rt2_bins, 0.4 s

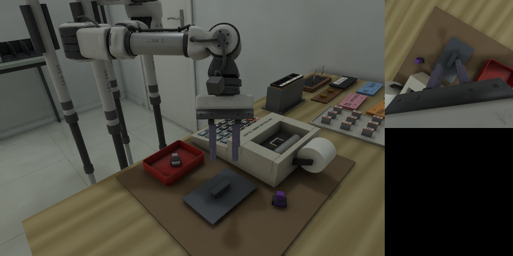R 694 -420 103, 16 -42 -89, -93 -37 1, 33. Base. Camera 818 -798 397, -40 77 -50, 90 43 -5

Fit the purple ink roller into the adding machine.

0 197 129 110 154 139 91 179 128 128 128
